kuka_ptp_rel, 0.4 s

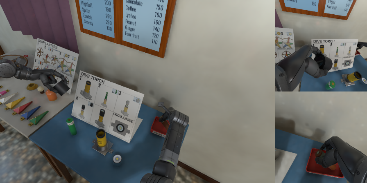R joints 69 15 -29 43 48 -58 16, 744 -174 100, 2 43 -90, 100 -5 0, 17, tips 17 25 124, 16 67 125, 6 45 63, -10 43 56, -22 41 51. L joints 125 85 -112 108 109 -41 40, 498 322 280, 10 -70 -71, -99 -15 0, 50, tips 15 -13 124, 23 -79 125, 6 -79 126, -10 -43 56, -22 -42 51. Torso joints 222. Base. Camera 149 -278 819, 67 32 -67, 49 -87 7

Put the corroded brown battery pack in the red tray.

R: PTP_REL {A1 -1.47, A2 -3.43, A3 -2.49, A4 -5.22, A5 -4.26, A6 5.96, A7 -0.66}
R: GRIP(1.3)
R: SET_ring({ring_x 0.5, ring_y 1.5, ring_z -0.5})
L: PTP_REL {A1 0.04, A2 0.13, A3 0.03, A4 0.12, A5 -0.05, A6 -0.04, A7 0.02}
L: GRIP(35.9)
